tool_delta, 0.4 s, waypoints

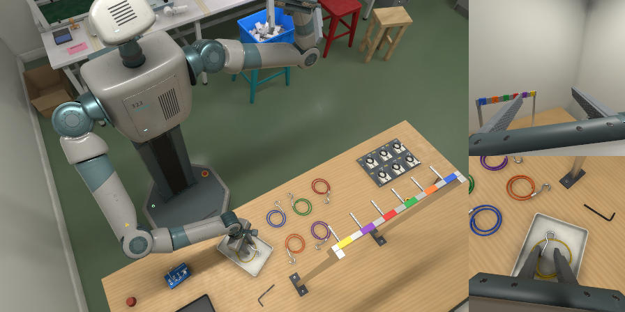R 46 1353 310, 31 94 -14, -41 0 -91, 36. L 164 551 713, -3 7 -100, -97 -22 2, 128. Camera 1374, -1 87 50, 100 1 0

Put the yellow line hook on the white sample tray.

R504500474500500500500 L500500500500500500500
